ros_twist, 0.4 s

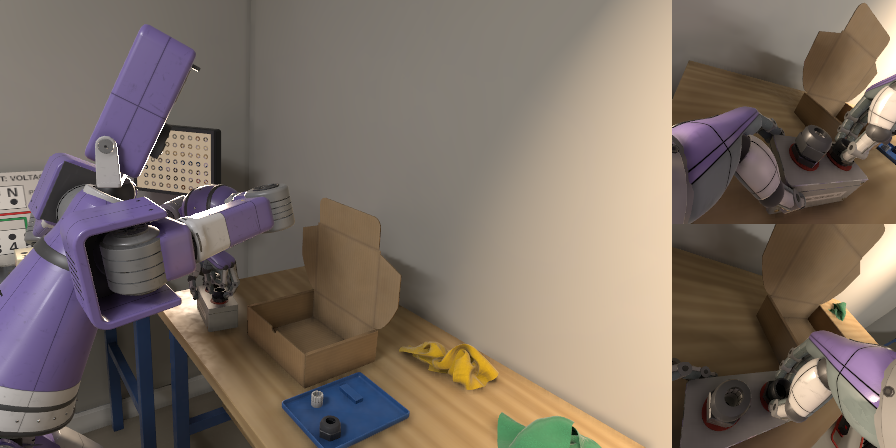R 347 81 92, 0 0 -100, 62 -79 0, 28, tips 16 24 124, 24 67 126, 6 68 125, -10 40 66. L 365 168 45, -17 -82 -54, -98 21 -1, 70, tips 15 -4 124, 24 -90 126, 6 -89 125, -10 -43 55. Base. Camera -155 -968 626, 61 74 -29, 78 -62 6

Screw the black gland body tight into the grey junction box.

right_twist: {linear: {x: -0.001, y: 0.002, z: 0.001}, angular: {x: 0.00, y: 0.00, z: 1.46}}
right_gripper: {position: 0.010}
right_thumb: {thumb_x: 0.001, thumb_y: 0.023, thumb_z: -0.005}
right_index: {index_x: -0.001, index_y: -0.013, index_z: -0.004}
right_middle: {middle_x: 0.000, middle_y: -0.008, middle_z: -0.003}
right_ring: {ring_x: 0.000, ring_y: 0.001, ring_z: -0.003}
left_twist: {linear: {x: 0.000, y: 0.000, z: 0.000}, angular: {x: 0.00, y: 0.00, z: 0.00}}
left_gripper: {position: 0.056}
left_thumb: {thumb_x: 0.000, thumb_y: 0.000, thumb_z: 0.000}
left_index: {index_x: 0.000, index_y: 0.000, index_z: 0.000}
left_middle: {middle_x: 0.000, middle_y: 0.000, middle_z: 0.000}
left_ring: {ring_x: 0.000, ring_y: 0.000, ring_z: 0.000}
cmd_vel: {linear: {x: 0.000, y: 0.000}, angular: {z: 0.000}}
